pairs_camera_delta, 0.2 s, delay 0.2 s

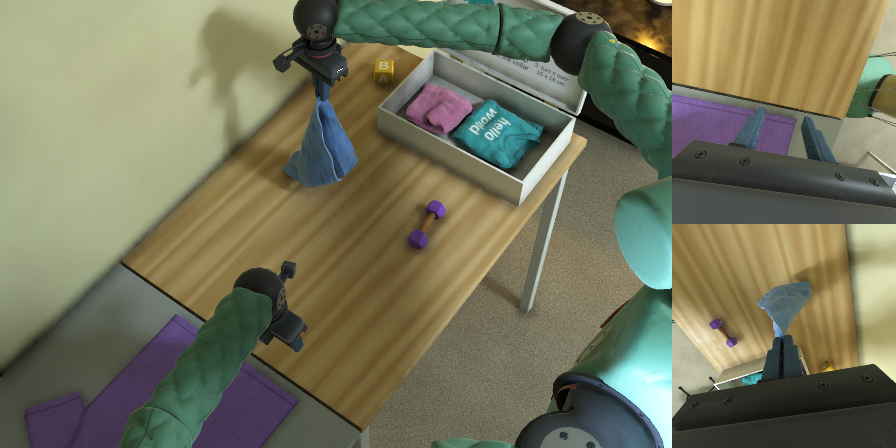R -28 -268 1875, 4 57 82, -71 -56 43, 3. L -96 212 1718, 16 46 87, 79 47 -39, 51. Base. Camera 1670, -4 -58 -81

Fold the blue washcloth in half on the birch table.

R: position x=-10 y=+26 z=-80 rotation rx=-0.4 ry=-1.8 rz=-2.9 grip=-2 | L: position x=+0 y=+0 z=+0 | base forward=+0 left=+0 turn_left=+0.0
